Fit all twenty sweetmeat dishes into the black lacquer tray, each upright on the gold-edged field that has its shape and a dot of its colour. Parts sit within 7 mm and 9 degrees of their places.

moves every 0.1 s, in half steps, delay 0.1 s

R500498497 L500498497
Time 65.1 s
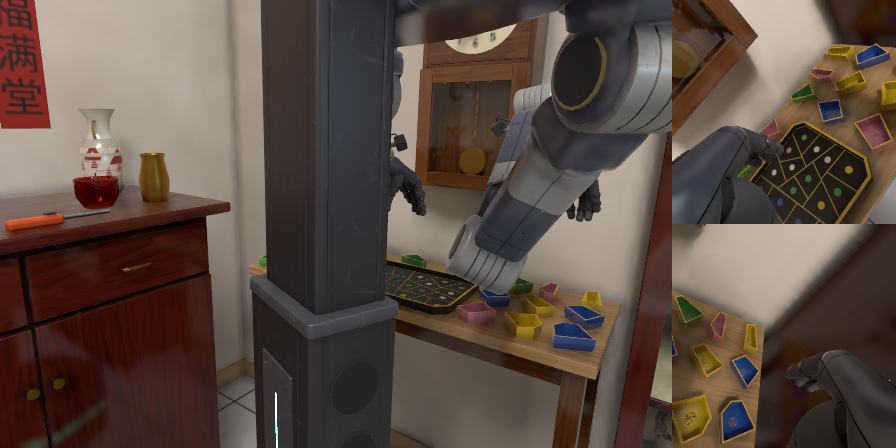C513 R608540463500600500586500552096t515488623i521606624m504606625r487607622l472604602e554541402 L540548510500600500414500448096t515512623i521394624m504394625r487393622l472396602e494557458

hold
Li501500500r500511501l500502501
Li502500500m501500500r500542494l502524507
Lm502500500r502564467l506554496
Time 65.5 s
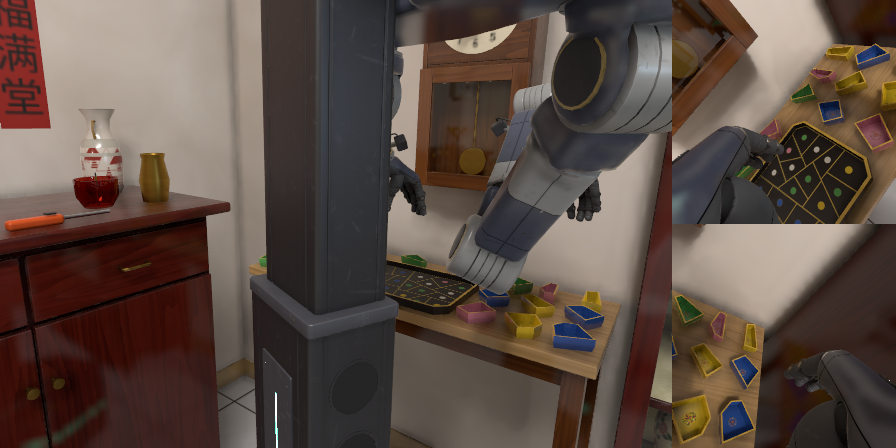C513 R608540463500600500586501552096t515488623i521606624m504606625r487607622l472604602e554541402 L540548510500600500414500448096t515512623i522394624m504394625r487399622l472397603e494556458

Li502500500r503553448l507562468
Lr502525453l504539454
Lr501504475l501512464
Ll501500485
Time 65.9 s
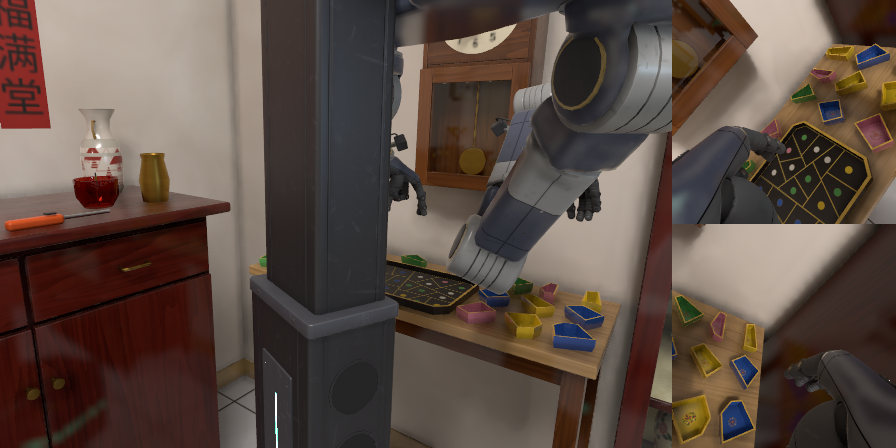C513 R608540463500600500586500552096t515488623i521606624m504606625r487607622l472604602e554541402 L540548510500600500414500448096t515512623i524395624m506394625r490460571l478462570e494556458

Lr500499497l501500497
Lr500500498l501501497
Ri501500500r500489501l500498501 Ll500499497
Ri502500500m501500500r500458494l502476507 Ll500500498
Rm502500500r502436467l506446496 Ll500500499
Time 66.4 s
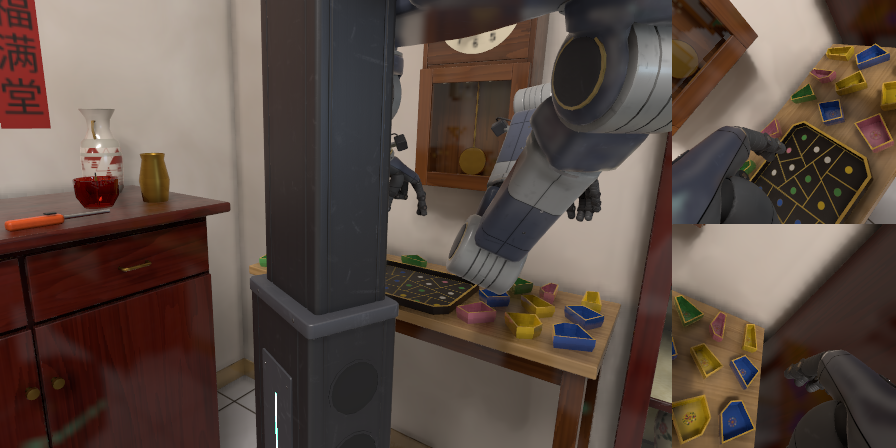C513 R608540463500600500586500552096t515488623i521606624m504606625r487605622l472604602e554541402 L540548510500600500414500448096t515512623i524395624m506394625r490460566l479461561e494556458

Rm502500500r503448447l507438468
Ri501500500r502476454l504461454
Rr501496475l502487462
Rr500500493l500501484
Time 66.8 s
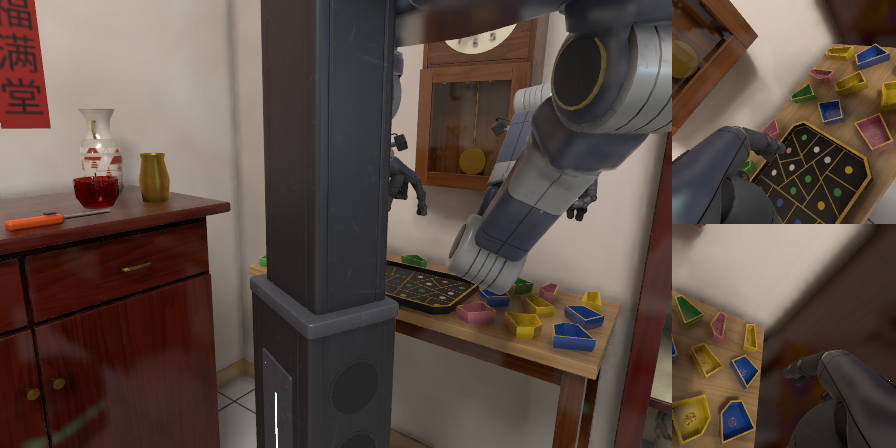C513 R608540463500600500586500552096t515488623i523606624m506606625r490540575l478538578e554541402 L540548510500600500414500448096t515512623i524395624m506394625r490460566l478461560e494556458

Rl501500495
R497506497r500500498 L497504497e502506499
R497518497l500500498e500520500 L497518497e502520499
R500534497e500534500 L500534497e500534497
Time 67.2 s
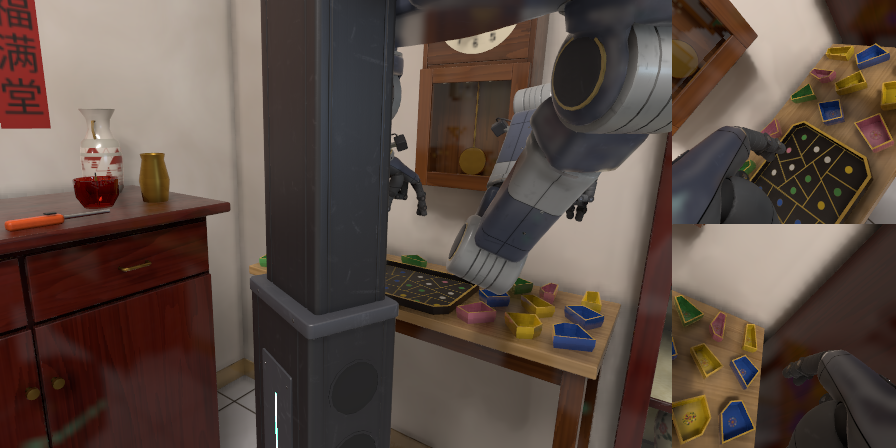C513 R608540463500600500586500552096t515488623i524605624m506606625r490540567l479539561e554542402 L540549510500600500414500448096t515512623i524395624m506394625r490460566l478461560e494557458

R500544497l500500499e500542497 L500546497e503542492
R500548497e500546494 L500548497e508544488
R499542496e500542497 L500540497e503542497
R499534496e500538503 L499532498e494538508
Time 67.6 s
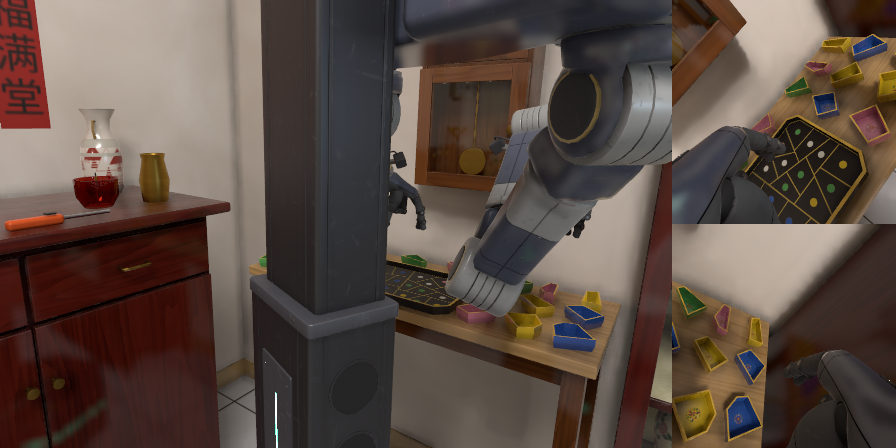C513 R608550463500600500586500552096t515488623i524605624m506606625r490540566l478539560e554550401 L540558510500600499414500448096t515512623i524395624m506394625r490460566l478461560e495566456

R499520498e499528508 L497520497e488530516
R499506498
hold
L500498497
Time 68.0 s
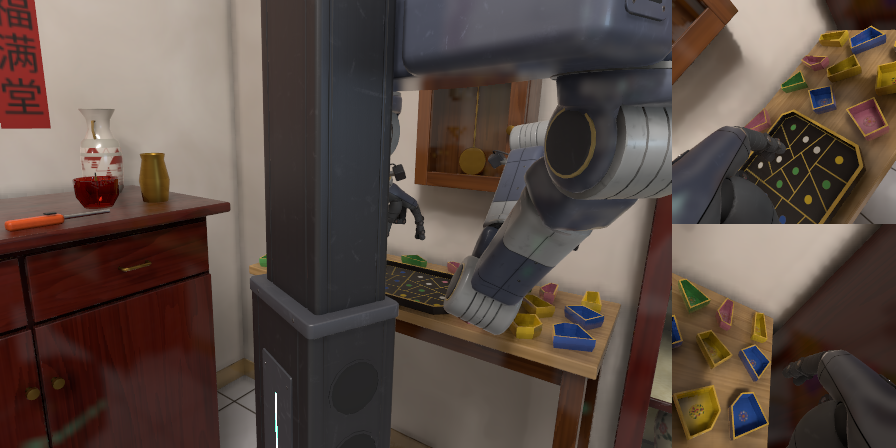C513 R608555463500600500586501552096t515488623i524605624m506606625r490540566l478539560e554556402 L540563510500600500414500448096t515512623i524395624m506394625r490460566l478461560e494572458

hold
hold
B500502502
B500509507
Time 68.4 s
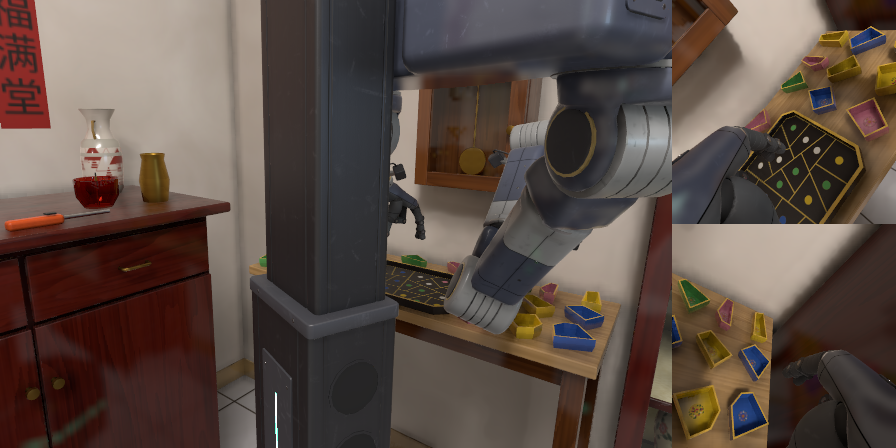C513 R608555463500600500586500552096t515488623i524605624m506606625r490540566l478539560e554556402 L540563510500600500414500448096t515512623i524395624m506394625r490460566l478461560e494571458

B501520515
B501531524
B501540531
B501547537
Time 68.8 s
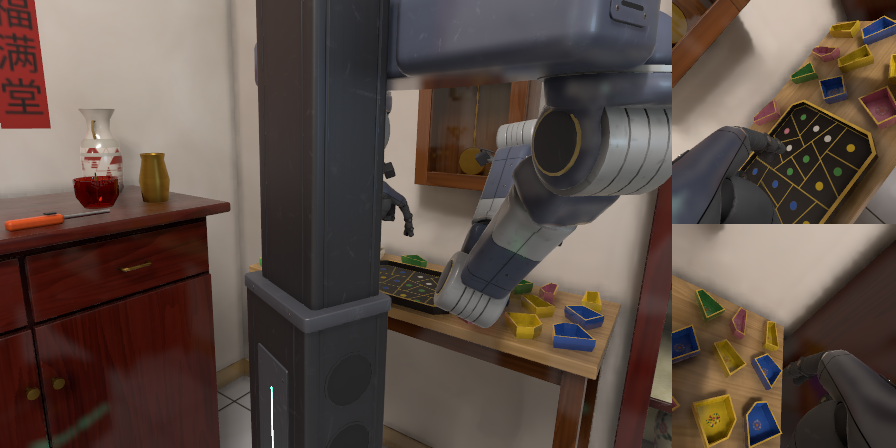C513 R601555473499600500583500555096t515488623i524605624m506606625r490540566l478539560e549556411 L532563517499600500417500445096t515512623i524395624m506394625r490460566l478461560e487571464

B501553542
B501556544
B501557545
B501556544
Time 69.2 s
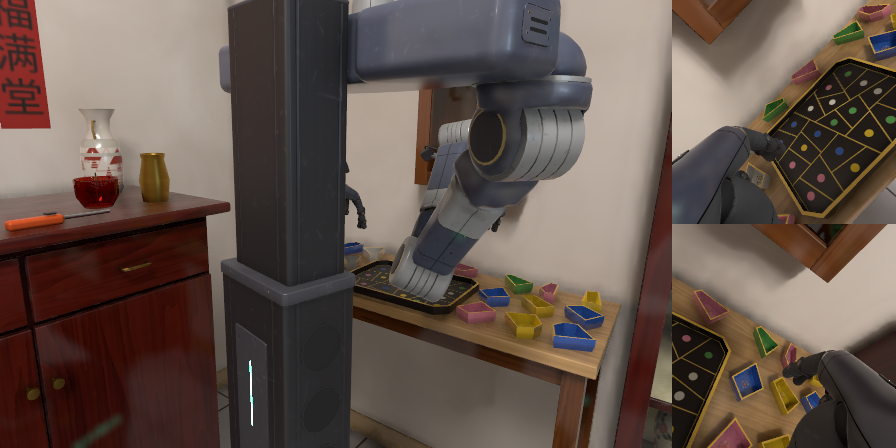C513 R578555503500600500576501565096t515488623i524605624m506606625r490540566l478539560e534556434 L503563538500600500424500435096t515512623i524395624m506394625r490460566l478461560e466571478

B501554542
B501548538
B500541533
B500532526
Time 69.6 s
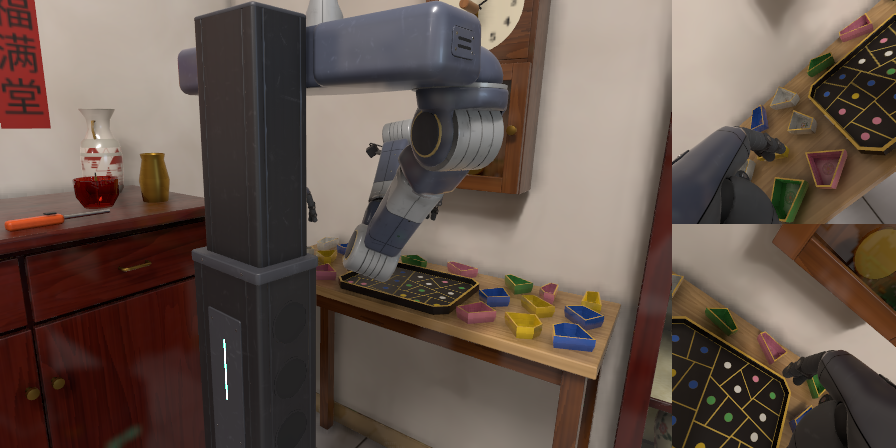C513 R549555530500600499567500575096t515488623i524605624m506606625r490540566l478539560e516556455 L471563555500600499434500425096t515512623i524395624m506394625r490460566l478461560e442571491

B501523518
B501512509
hold
hold
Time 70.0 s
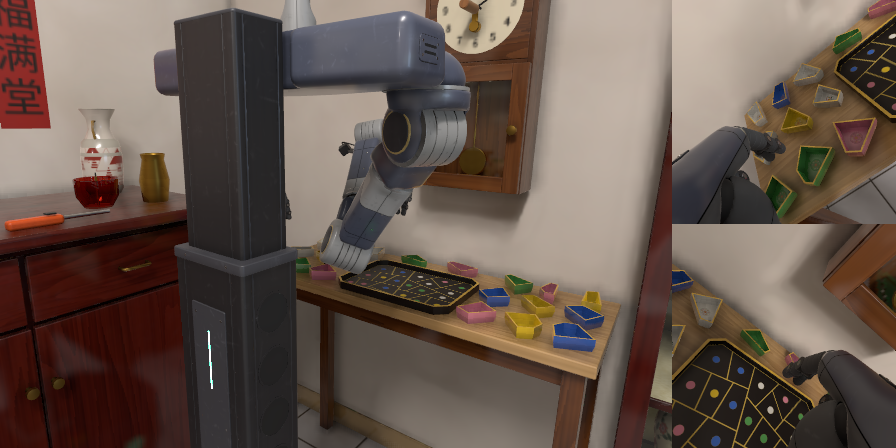C513 R535555540500600499562500578096t515488623i524605624m506606625r490540566l478539560e506556464 L455563560500600499438500422096t515512623i524395624m506394625r490460566l478461560e431571495

hold
hold
hold
hold
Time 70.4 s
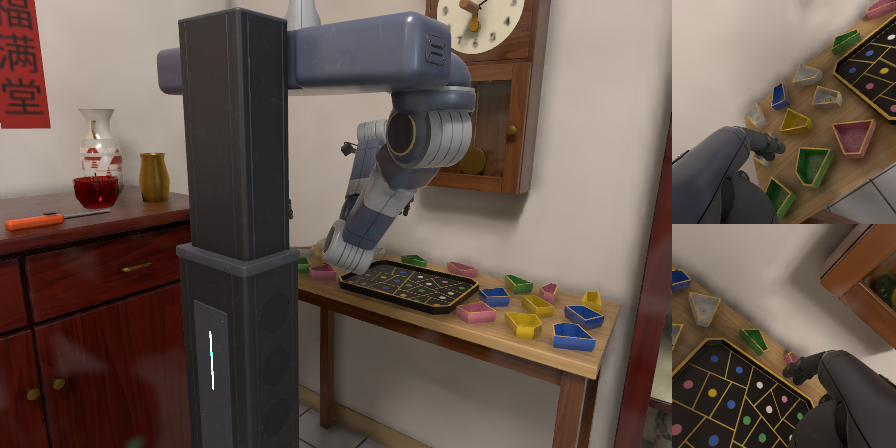C513 R537555539500600500562500578096t515488623i524605624m506606625r490540566l478539560e507556464 L457563560500600500438500422096t515512623i524395624m506394625r490460566l478461560e431571495

hold
hold
hold
R502496499
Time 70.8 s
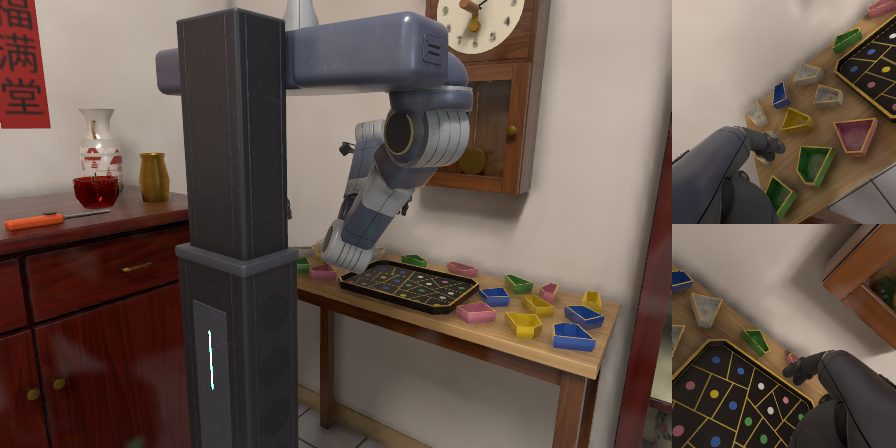C513 R536555540500600500562500578096t515488623i524605624m506606625r490540566l478539560e507556464 L456563560500600500438500422096t515512623i524395624m506394625r490460566l478461560e431571495

R503492500503502500500
R510486502506504500500e510500505
R518478503510504499500e518502508
R524470503513506499500e522502513
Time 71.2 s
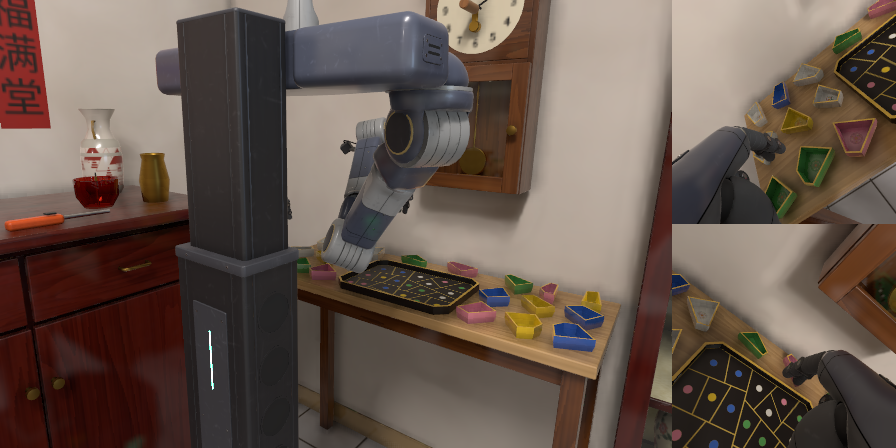C513 R537553541500600502563499577096t515488623i524605624m506606625r490540566l478539560e507556465 L456563560500600500438500422096t515512623i524395624m506394625r490460566l478461560e431571495

R530464504514508501500e526500515 L500498497
R534456505516510500500e531498518
R538452504520510499500e537498518
R541448501521510497500e541500517
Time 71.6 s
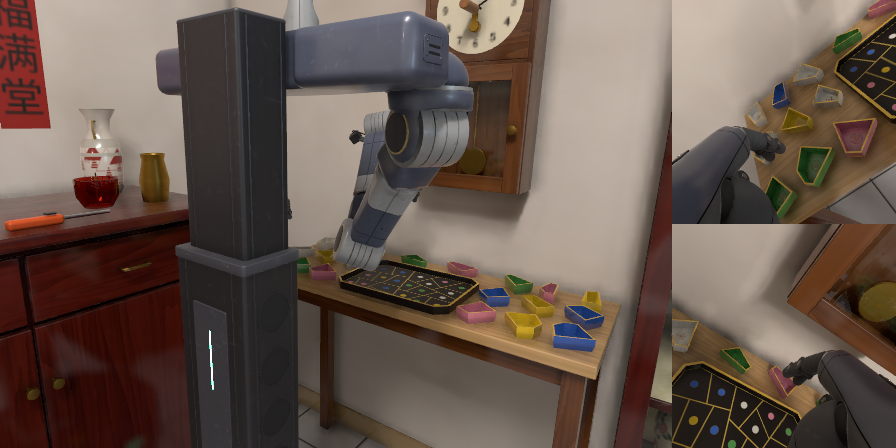C513 R544546542501599512568491573096t515488623i524605624m506606625r490540566l478539560e513556468 L456563560500600500438500422096t515512623i524395624m506394625r490460566l478461560e431571495

R544444499521510497500e548500516
R544440496524510497500e554498517
R546438492524510497500e559498513
R545438488524510495500e564498510
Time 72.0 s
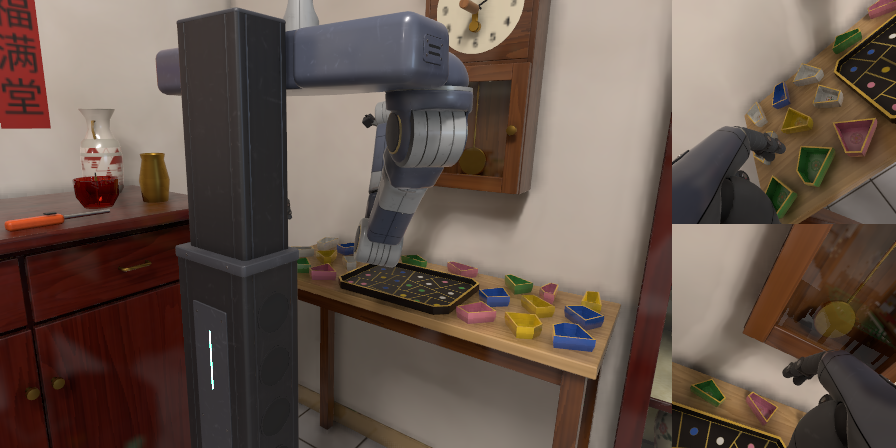C513 R553533544504596528573478565096t515488623i524605624m506606625r490540566l478539560e524556471 L456563560500600500438500422096t515512623i524395624m506394625r490460566l478461560e431571495

R542440485523510493500e569500506
R541444480523508493500e572498501
R538448477523506493500e574498494
R535454473522506492500e577498488
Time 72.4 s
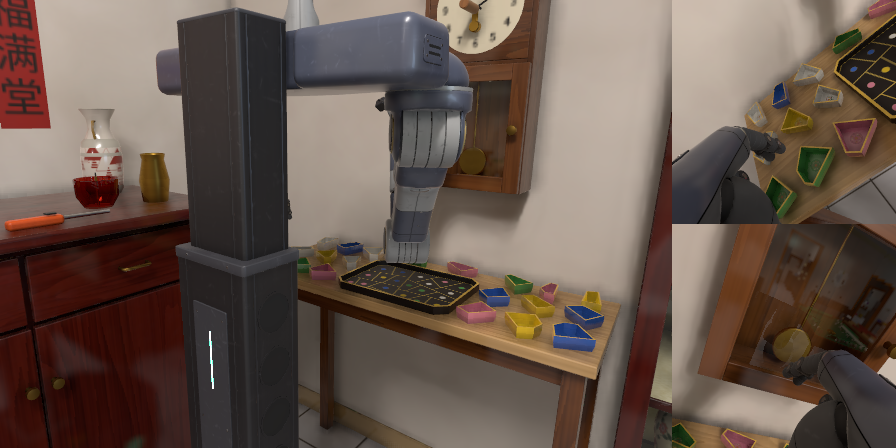C513 R563520542511589545576463554096t515488623i524605624m506606625r490540566l478539560e539555473 L456563560500600500438500422096t515512623i524395624m506394625r490460566l478461560e431571495

R530462471518504490500e579496482
R526470472512500490500e578494477
R523480475508496491500e579492472
R521490479502492490500e579488466
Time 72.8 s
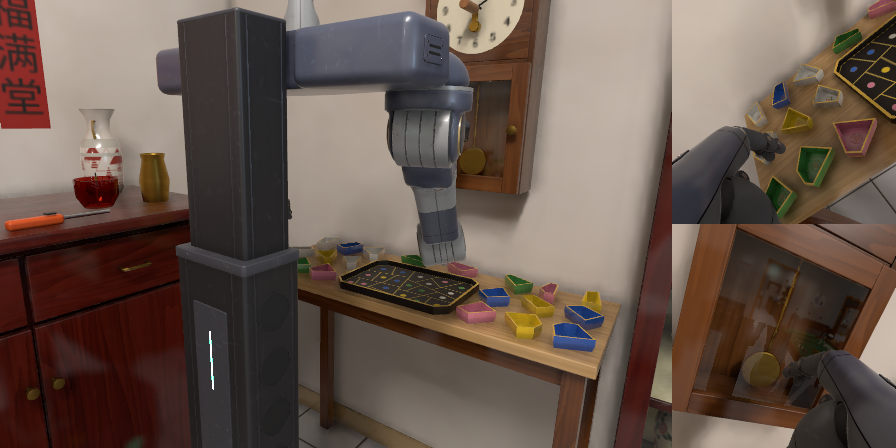C513 R570511537519581555574451546096t515488623i524605624m506606625r490540566l478539560e556554469 L456563560500600500438500422096t515512623i524395624m506394625r490460566l478461560e431571495

R520500480496490490500e578486462
R520510480492488491500e575484456
R520522477488488492500e572484448
R522530473483490493500e566482442
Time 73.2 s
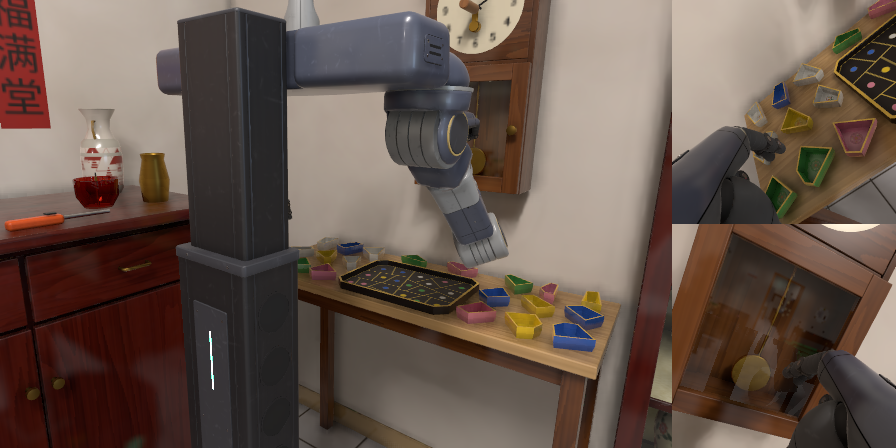C513 R575511533521580555566446552096t515488623i524605624m506606625r490540566l478539560e573551461 L456563560500600500438500422096t515512623i524395624m506394625r490460566l478461560e431571495

R522538468480490496500e563480438
R522546465479490497500e556480433
R520552462476492500500e549482431
R519554457476494503500e540480431
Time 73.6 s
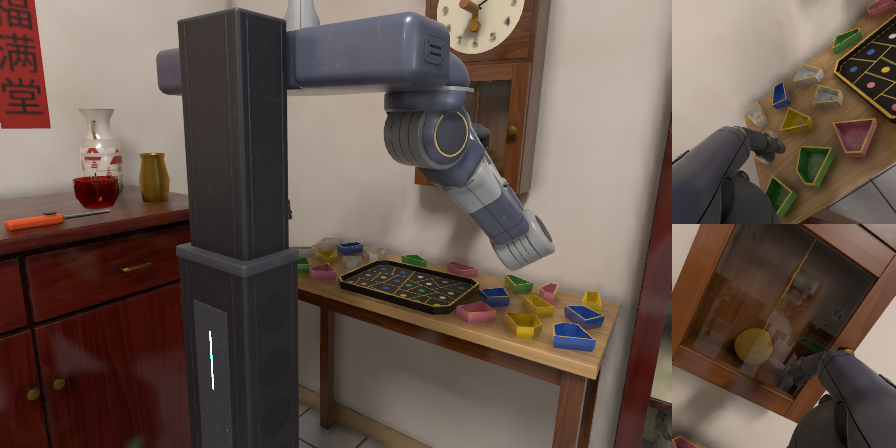C513 R580520526521587545560452565096t515488623i524605624m506606625r490540566l478539560e587547447 L456563560500600500438500422096t515512623i524395624m506394625r490460566l478461560e431572495

R518556453476496505500e535482430
R516558449477496507500e526482430
R512558447475498508500e525482431
R509554447477500510500e517482437
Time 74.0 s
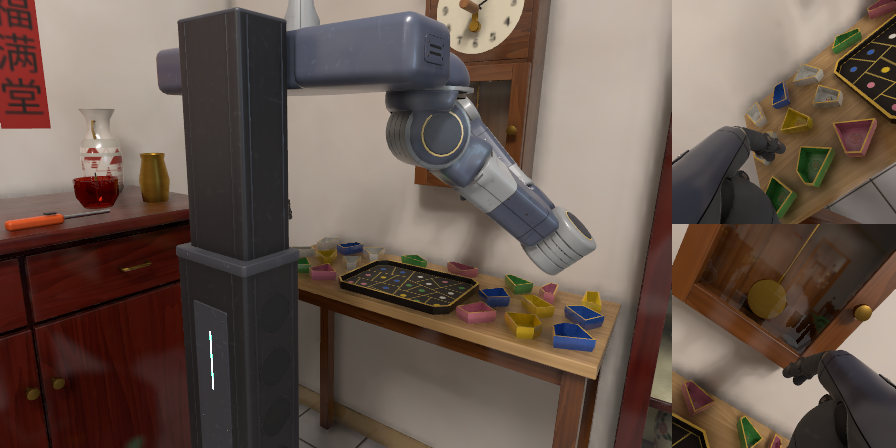C513 R583533515516594529558467574096t515488623i524605624m506606625r490540566l478539560e594544431 L456563560500600500438500422096t515512623i524395624m506394625r490460566l478461560e431571495

R508550448479500510500e510486441
R505546448479500510500e507488447
R502542451481500511500e505486454
R500536457485502510500e503488458
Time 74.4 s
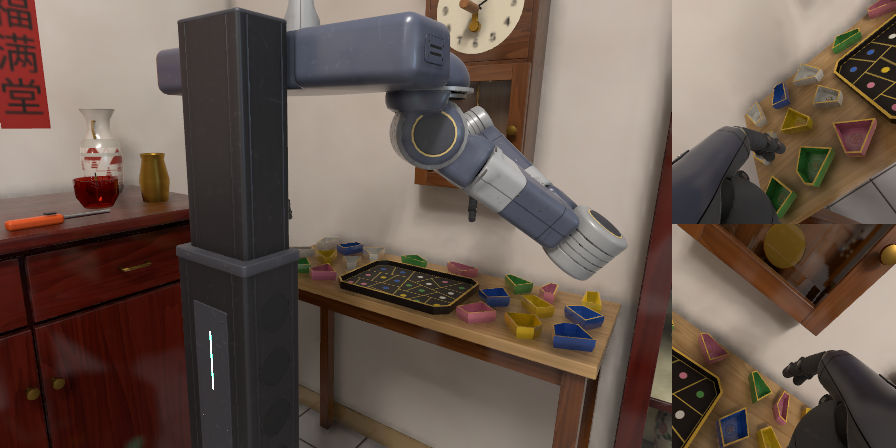C513 R585545503509599513560484578096t515488623i524605624m506606625r490540566l478539560e597540417 L456563560500600500438500422096t515512623i524395624m506394625r490460566l478461560e431571495

R500528463487502509500e500490466
R498522467488502508500e500490473
R497518476491502505500e501492480
R497512484495500504500e499496487
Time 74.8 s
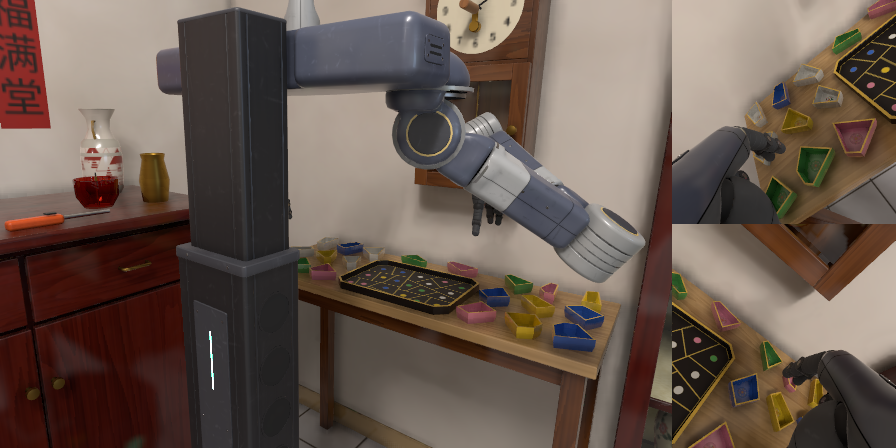C513 R585552495502600503562497579096t515488623i524605624m506606625r490540566l478539560e597538409 L456563560500600500438500422096t515512623i524395624m506394625r490460566l478461560e431571495

R498504491497500503500
R499500496
hold
hold
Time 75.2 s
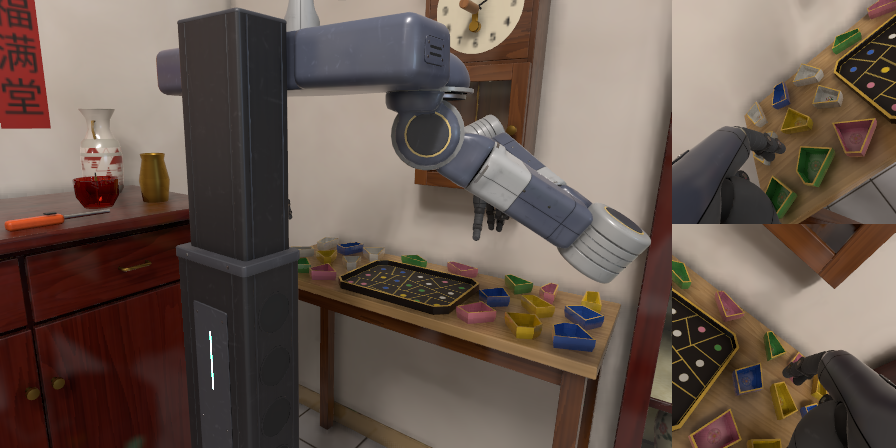C513 R585554492500600500562500579096t515488623i524605624m506606625r490540566l478539560e597538407 L456563560500600500438500422096t515512623i524395624m506394625r490460566l478461560e431572495

hold
hold
R497498497
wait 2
R499500498t500501500i500499500m500499500 L499500498500498500500t500499500i500501500m500501500
R500502506503502500500t500509501i500488501m500491500 L497502503500492500500t500491501i500512501m500509500
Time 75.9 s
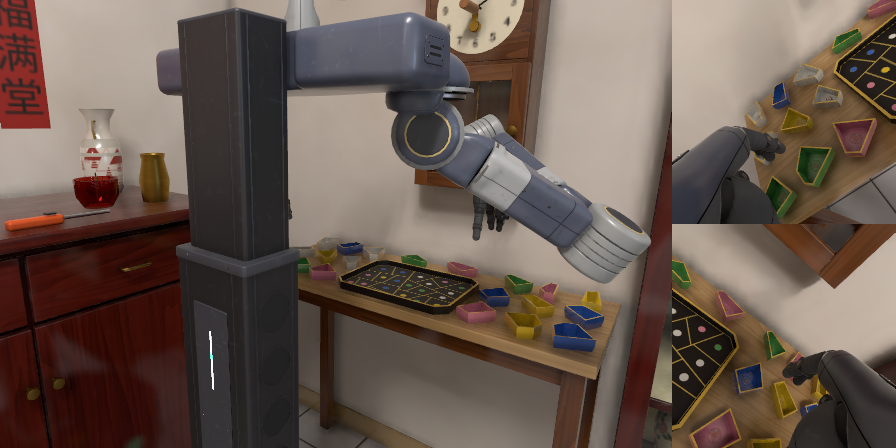C513 R584554492500600500562500579096t515488623i524605624m506606625r490540566l478539560e597538407 L456563560500600500438500422096t515512623i524395624m506394625r490460566l478461560e431572495

R501506513503506500500t500512501i500485501m500488500 L497504505500486500500t500489501i500515501m500512500e520504496
R501512523503508500500t500515501i500487500m500488500 L495510510500478500500t500485501i500513500m500512500
R502518533506510500500t500512500i500488500m500488500 L493514517500470500500t500488500i500511500m500512500e539510490
R501520541506512500500t500511500i500488500m500488500 L491516521500466500500t500487500i500512500m500512500e539510490
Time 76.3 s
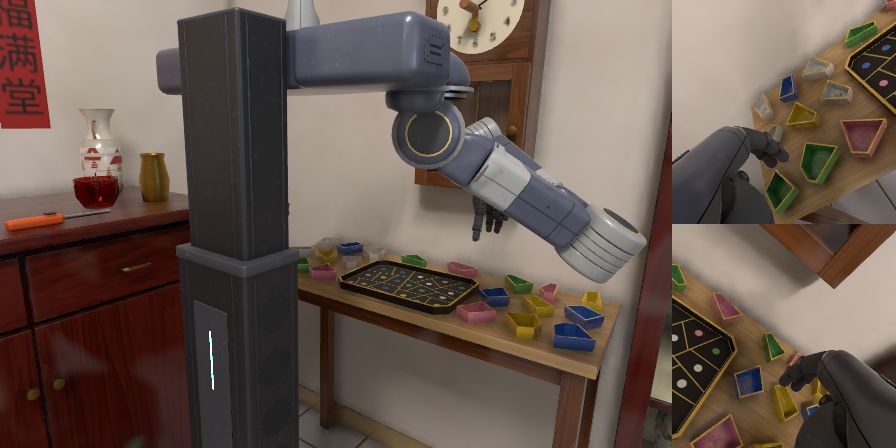C513 R585555495500600501565499576078t515500624i524591625m506595625r490540566l478539560e597539410 L456564562500600499447499415079t515501624i524409625m506405625r490460566l478461560e435572494

R502522546506512500500t500514500i500487500m500488500 L491518521500466500500t500486500i500513500m500512500
R502524546506512500500t500513500i500488500m500488500 L490520522501464502500t500487500i500512500m500512500
R502522546507514499500t500511500i500488500m500488500 L490520522501464502500t500489500i500512500m500512500
R502522546507514499500t500509500i500488500m500488500 L490518522502464499500t500491500i500512500m500512500
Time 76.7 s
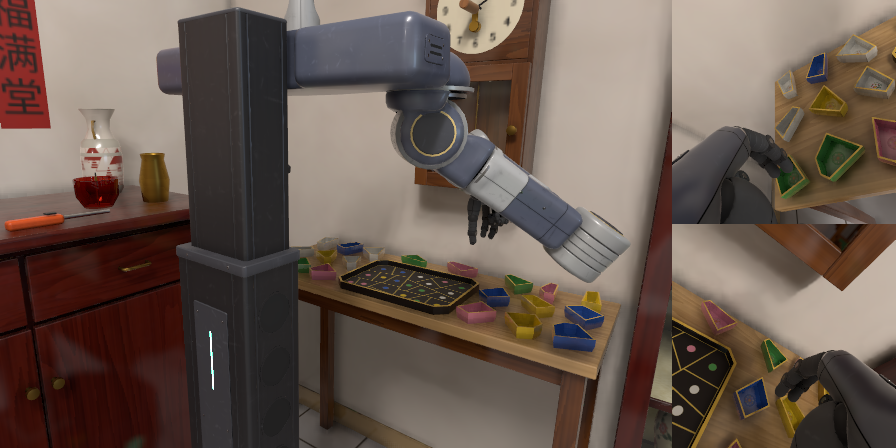C513 R586561505499600505571497570048t515515624i524576625m506581625r490540566l478539560e596541418 L454569567500600499471499404048t515485624i524424625m506419625r490460566l478461560e442574492

R502524546507512499500t500509500i500488500m500488500e497506537 L490518522502464499500t500491500i500512500m500512500
R504524547507512499500t500510500i500495500m500488500 L491520523500464500500t500491500i500505500m500512500
R504522547507512499500t500510500i500495500m500495500 L491518523501464502500t500490500i500505500m500505500
R501522547507512499500t500504500m500495500 L490518522501464502500t500496500m500505500
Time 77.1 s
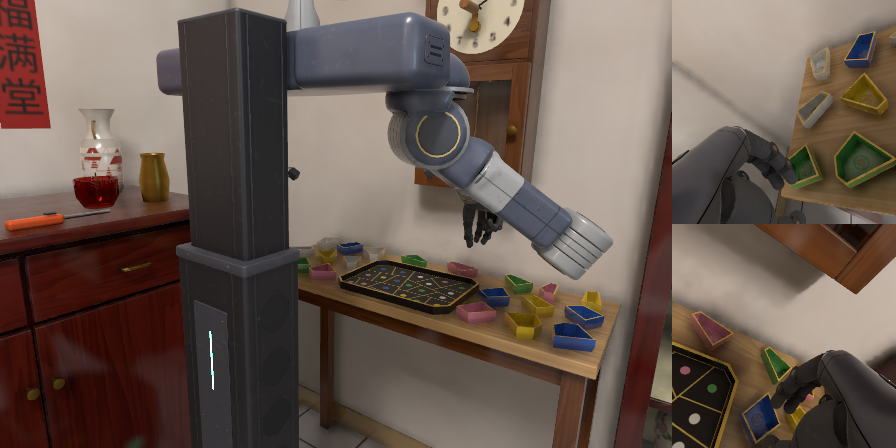C513 R587566516501599510578493562023t515526625i524563626m506566626r490540566l478539560e595543426 L452573572501600499499499400023t515474625i524437626m506434626r490460566l478461560e444574490

R502522546507514499500t500504500 L490518522500466500500t500496500
R502524546507514499500t500503499i500497499m500496499 L490518522500466500500t500498499i500502499m500503499l500500499
R502524546507512499500t500502500i500500499m500499500e490500540 L491520523500464500500t500493498i499504499m500505498r500499498l501500498
R504522547507512499500i500501500 L493520522500464500500t500499500i499500500m501500500r500499500l501500500
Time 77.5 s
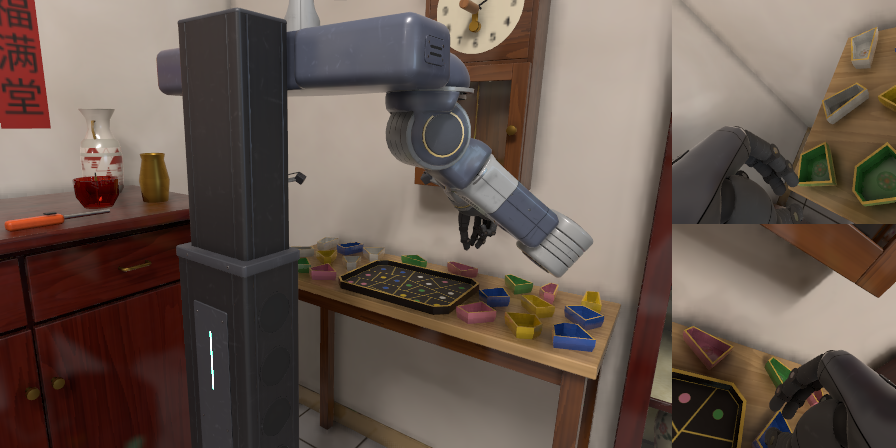C513 R587572527502599515584490553013t515532624i524560625m506561625r490540566l478539560e592545435 L450577577500600500526500403013t515468624i524440625m506439625r490460566l478461560e443574492

R504522547506512498500 L491518521501464502500i500499501
R502522546506512498500 L491518521500464500500m500498501r500500501l500500501
R502522546507512499500 L490518522502464499500
R502522546507514499500 L490518522502464499500
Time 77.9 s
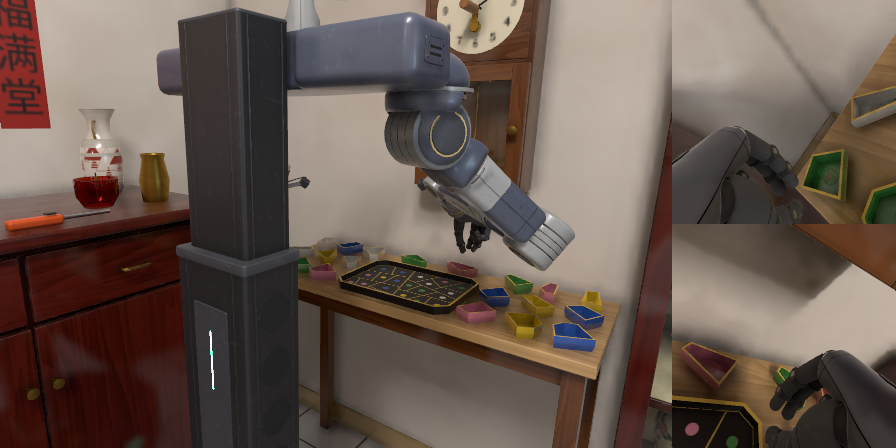C513 R589577538505598519588487545013t515533625i524561625m506561626r490540566l478539560e590545444 L448582583500600500551500414012t515467624i524440626m507440625r490460566l479461560e440573498

R502524546506514498500 L493518522500464500500e482488540
R504522547506512498500 L491518523500464500500
R504522547506512498500 L490520522500464500500
R502522546507512496500e480488547 L491518521500464500500
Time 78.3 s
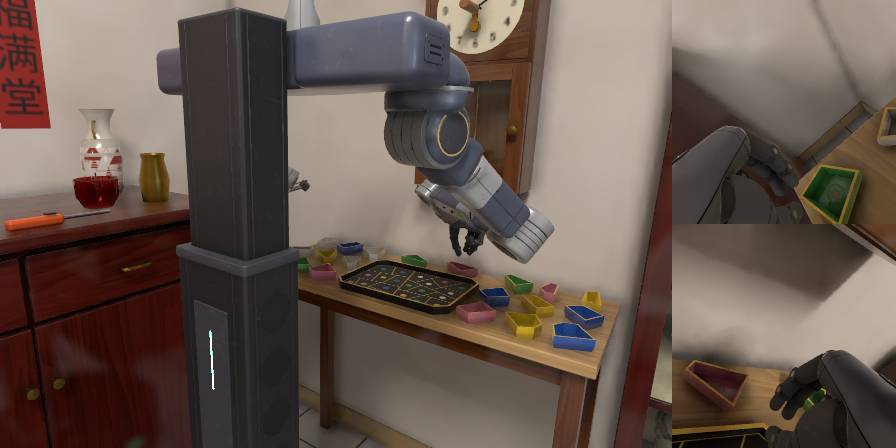C513 R590582549508597522592484535013t515533625i524561625m506561626r490540566l478539560e585545454 L446586588500600500573500432012t515467624i524440626m506440625r490460566l479461560e437571506

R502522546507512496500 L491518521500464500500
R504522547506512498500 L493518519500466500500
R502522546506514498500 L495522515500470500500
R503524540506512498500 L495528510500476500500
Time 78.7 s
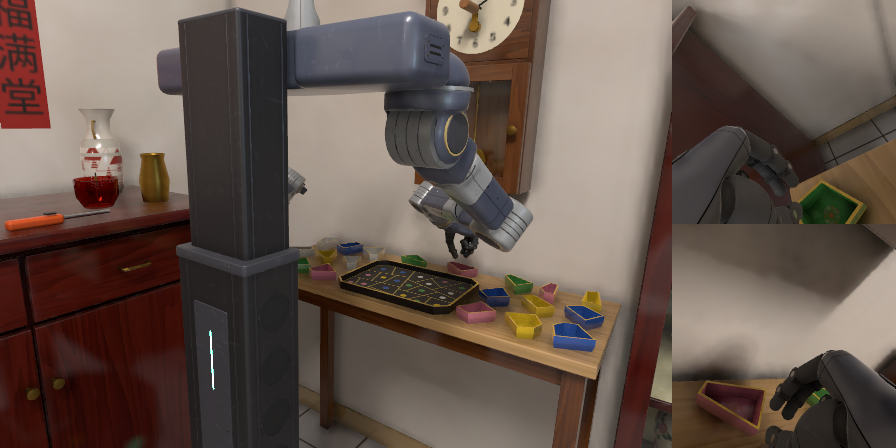C513 R591588561512596525595481525013t515533625i524561625m506561626r490540566l478539560e580542464 L445591593500600500589500454012t515467624i524440626m506440625r490460566l479461560e437568514

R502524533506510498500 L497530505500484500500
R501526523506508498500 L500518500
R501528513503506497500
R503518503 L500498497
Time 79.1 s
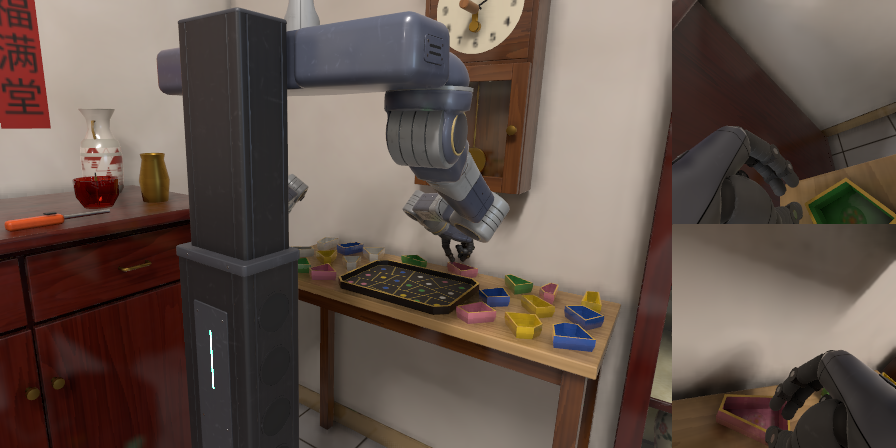C513 R591594569516595528596479517013t515533625i524561625m506561626r490540566l478539560e572541473 L444597595500600499594500466012t515467624i524440626m506440625r490460566l479461560e438568517

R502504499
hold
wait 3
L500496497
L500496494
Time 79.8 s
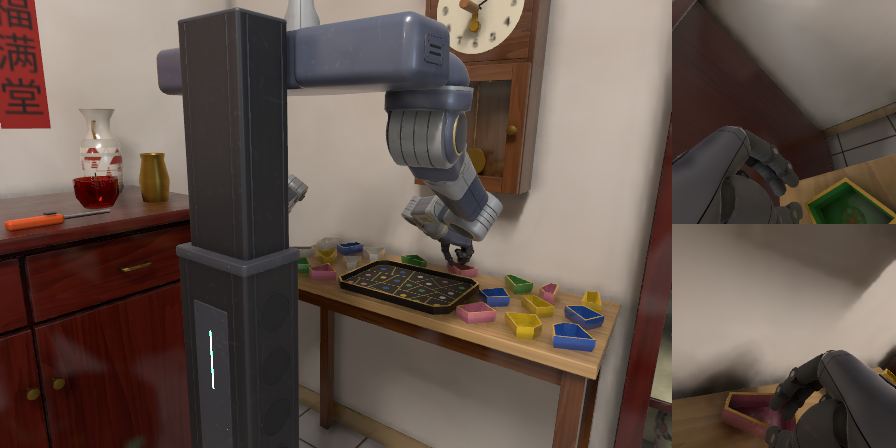C513 R591596570517595528596478515013t515533625i524561625m506561626r490540566l478539560e570541474 L444597595500600499594500465012t515467624i524440626m506440625r490460566l479461560e438568517

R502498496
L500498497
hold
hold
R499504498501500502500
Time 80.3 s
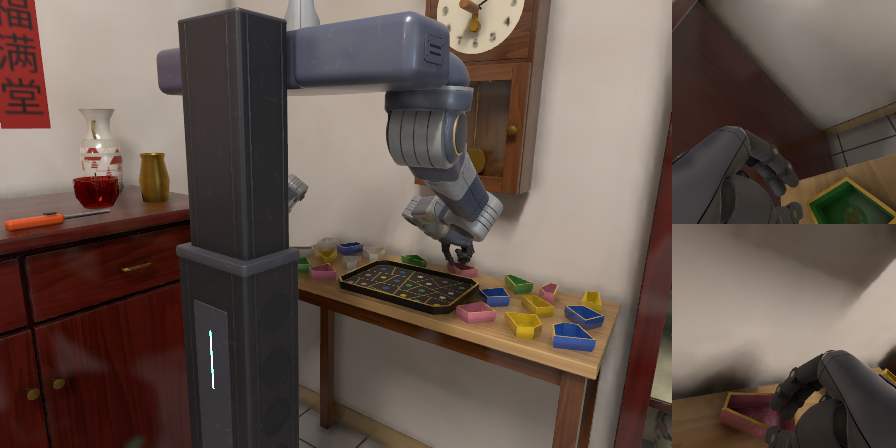C513 R592596569517595528596478515013t515533625i524561625m506561626r490540566l478539560e570541474 L444597595500600500594500465012t515467624i524440626m506440625r490460566l479461560e438568517

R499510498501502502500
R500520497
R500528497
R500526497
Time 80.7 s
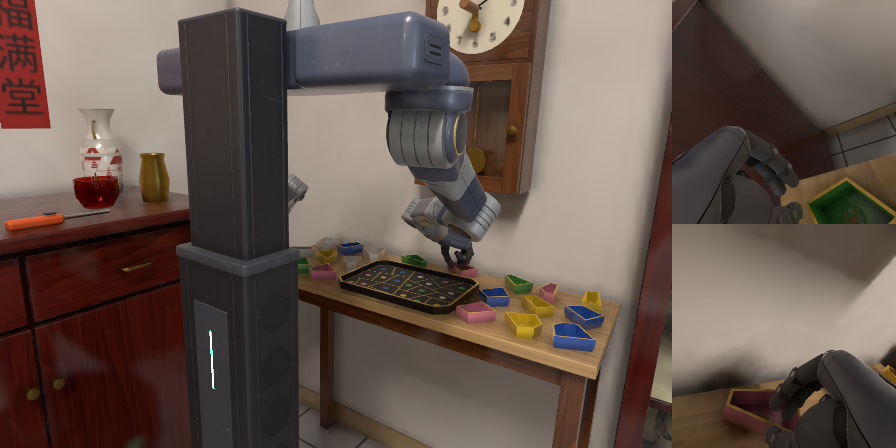C513 R591599570517595528597478515013t515533625i524561625m506561626r490540566l478539560e569541475 L444597595500600500594500465012t515467624i524440626m506440625r490460566l479461560e438568517

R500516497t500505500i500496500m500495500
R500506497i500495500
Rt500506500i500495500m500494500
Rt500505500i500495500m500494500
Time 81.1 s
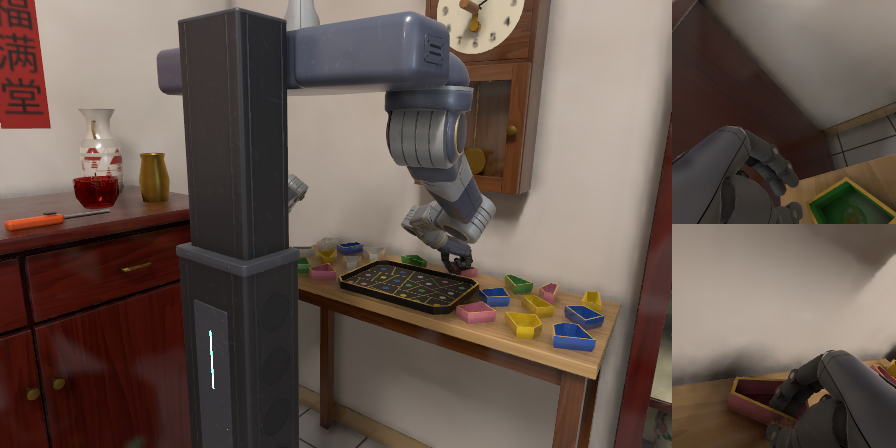C513 R591603570517595528597478515007t515536625i524558626m506557626r490540566l478539560e567542475 L444597595500600500594500465012t515467624i524440626m506440625r490460566l479461560e438568517

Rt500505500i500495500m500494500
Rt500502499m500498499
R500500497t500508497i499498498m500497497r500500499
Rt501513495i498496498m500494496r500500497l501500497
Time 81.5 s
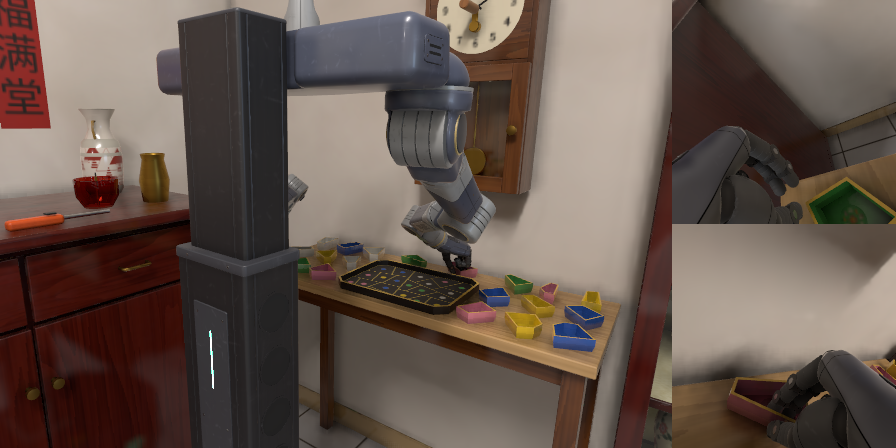C513 R591603570517594528597478514001t515538625i524554626m506554627r490540566l478539560e567542475 L444597595500600500594500465012t515467624i524440626m506440625r490460566l479461560e438568517

R500498497t501517494i498495497m500493496 L502496499
R500486497i499494497r500500497 L515486503501510502500
R500472497i499493497m499492496r500500497l501501497 L533474508501524502500
R500458497t501514495 L556476515500538500500
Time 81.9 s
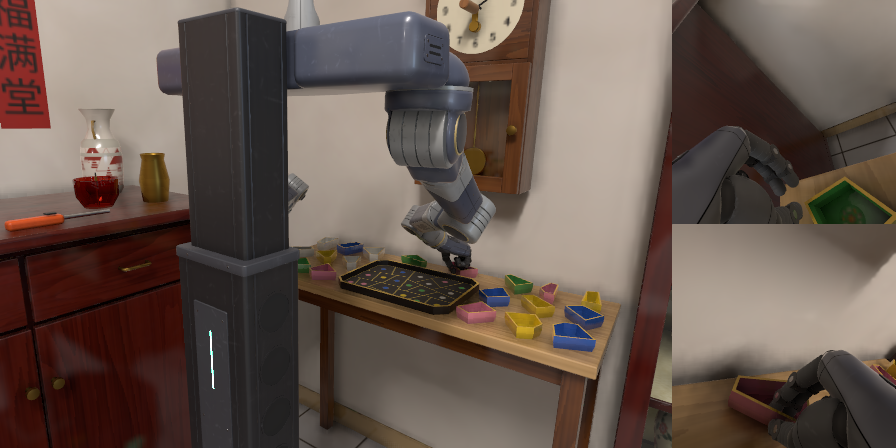C513 R591602570517595528597479515000t515540624i523555625m507554626r490540563l479539557e568542475 L445596596500600500593500463012t515467624i524440626m506440625r490460566l479461560e439568517

R499450496500498500500r500500497e523486496 L573482524502550499500e497492518
R491454492500488500500r500500497l500500498 L590490531502556499500e500488524
R480464489500474500500 L600496533500558500500e508486530
R466474482500460500500r500501497l500500498 L607498535500560500500e512484535
